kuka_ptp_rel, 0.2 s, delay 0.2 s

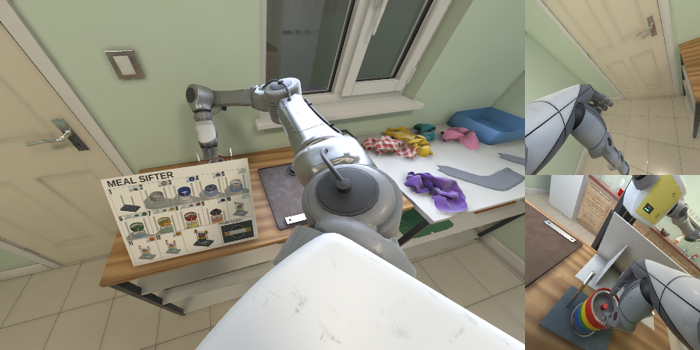R joints 71 63 -81 57 -55 103 45, 599 -378 169, 0 0 -100, -79 61 0, 20, tips 14 24 134, 16 75 135, 7 46 80, -11 43 71. L joints 14 81 20 132 80 -94 42, 490 449 372, 0 0 -100, -100 0 0, 104, tips 9 10 133, 25 -112 135, 6 -113 135, -11 -113 131. Torso joints 705. Base. Head -51 45. Camera 106 -63 626, 44 -55 -71, -78 -62 0

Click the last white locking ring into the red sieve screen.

R: PTP_REL {A1 -0.02, A2 -0.18, A3 -0.80, A4 -0.28, A5 0.32, A6 -0.51, A7 -0.49}
R: GRIP(22.3)
L: PTP_REL {A1 -0.03, A2 -0.05, A3 -0.12, A4 0.04, A5 -0.12, A6 0.06, A7 0.02}
SET_torso({t1 0.8})
